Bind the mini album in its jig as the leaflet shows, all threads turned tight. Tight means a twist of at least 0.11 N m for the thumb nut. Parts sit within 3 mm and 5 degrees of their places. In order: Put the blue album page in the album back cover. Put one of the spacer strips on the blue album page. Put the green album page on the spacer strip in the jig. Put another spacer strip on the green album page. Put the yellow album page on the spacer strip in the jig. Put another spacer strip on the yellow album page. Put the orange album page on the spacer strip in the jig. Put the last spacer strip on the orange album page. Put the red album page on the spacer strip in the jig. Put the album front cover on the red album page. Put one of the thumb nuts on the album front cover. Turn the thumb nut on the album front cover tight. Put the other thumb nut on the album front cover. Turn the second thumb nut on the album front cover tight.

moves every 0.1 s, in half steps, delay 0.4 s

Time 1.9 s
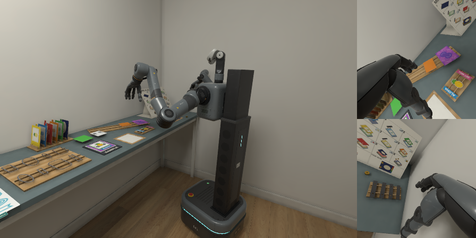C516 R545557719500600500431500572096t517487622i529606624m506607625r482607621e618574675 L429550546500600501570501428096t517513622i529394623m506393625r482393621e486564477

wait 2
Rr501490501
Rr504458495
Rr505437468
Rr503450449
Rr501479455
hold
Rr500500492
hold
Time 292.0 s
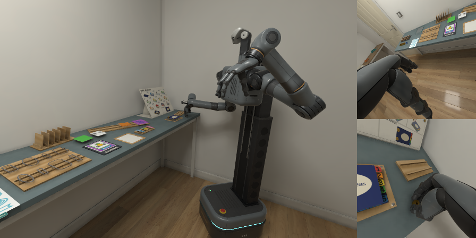C516 R525611679500600500483500599011t517535622i525561624m506563623r487540560e616574634 L554521422499600500597501525096t517513622i529394623m506393625r482393621e642535438

R497440480510494501500r500501499e503494511
R494462452520488503500t502516494m500490496r500502499e517492503
R491486432527484504500t503520492i499490496m500489495e525492494
R488502424530482504500t503521492e527490493
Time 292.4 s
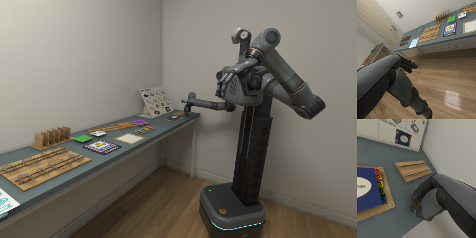C516 R525605679500600500483500599012t517535622i525561624m506563624r487541557e616574635 L554521422499600500597501525096t517513622i529394623m506393625r482393621e643535438

R484508422527480504500t504527488i499487495m500485493e518492498
R476508422521476504500t504532485i499484494m500483492
R464504431513472501500t505534483i499483493m500482491
R450498445500468497500t504531485i499485494m500483492
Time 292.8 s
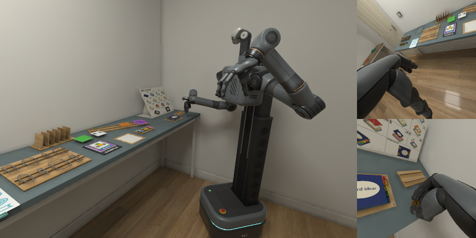C516 R523598669497599516474484595012t517534622i525561624m506563623r486543556e620572634 L554521422499600500597500525096t517513622i529394623m506393625r482393621e642535438

R445494462489468492500t504527488i499487495m500485493
R445490479480472489500t503522491i499489496m500487494e452510520
R448488488477474489500t503525489i499488495m500485493e449508520
R452488492477476489500t504528487i499486495m500484493e451508516
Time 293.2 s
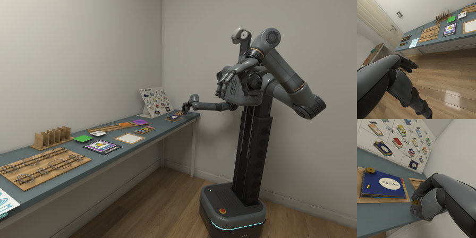C516 R516599653491596528457471586011t517535622i525560623m506563623r486543556e618573636 L554521422499600500597501525096t517513622i529394623m506393625r482393621e642535438

R456490493480480492500t504529487e453508513
R463492495484484493500e458504512
R473502496487488493500t503526489i499487495m500485493
R482516499491492497500t502518493i499491497m500488495
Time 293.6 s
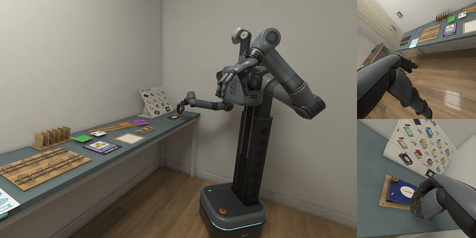C516 R506597649494599515440485579011t517535622i525561623m506563623r486543556e610574639 L554521422499600500597501525096t517513622i529394623m506393625r482393621e642535438

R492520500496496499500t502517494i499492497m500489495
R497510500
hold
hold
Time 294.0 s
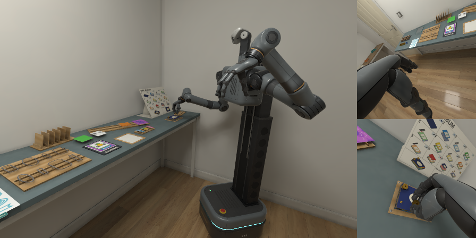C516 R498596647500600502430498572011t517535622i525561624m506563624r486543556e601576641 L554521422499600500597501525096t517513622i529394623m506393625r482393621e642535438

R491506494t502520492i499491497
R482514487501500501500
R479516485t503522492m500488495
R484516487t503522491i499490496
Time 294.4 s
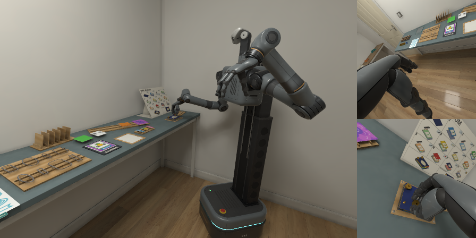C516 R497599647500600500429500570012t517534623i525561624m506563623r486543556e601576641 L554521422499600500597501525096t517513622i529394623m506393625r482393621e642535438

R490514493
R496514499
R499510499i499490497
R500506500
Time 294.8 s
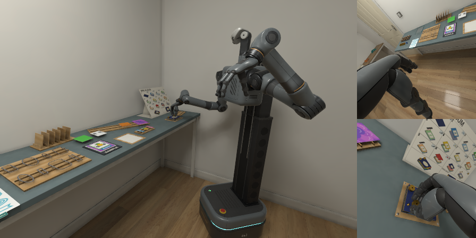C516 R494601645500600500429500570012t517534623i525561624m506563623r486543556e598577640 L554521422499600500597501525096t517513622i529394623m506393625r482393621e642535438

R500506500
hold
R500504500
R500504500t502520492
